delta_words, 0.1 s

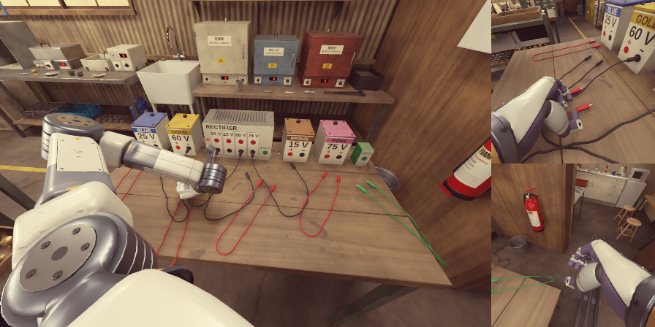R 522 246 107, 4 86 50, 100 0 -9, 22, tips 15 29 124, 21 65 126, 4 65 125, -12 66 122, -28 68 109. L -196 527 464, 0 86 50, 100 0 0, 12, tips 18 -28 106, 17 -66 108, 7 -44 74, -10 -40 66, -22 -39 60. Base. Head 39 41. Camera 548, 0 66 75, 100 0 0

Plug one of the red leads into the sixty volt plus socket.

R right 0 close 1t500500500i500500500m500500500r500500500l500500500 L down 12 away 13 tipaway 0 open 1t500500500i500499500m500500500r500500499l500500500 B500500500
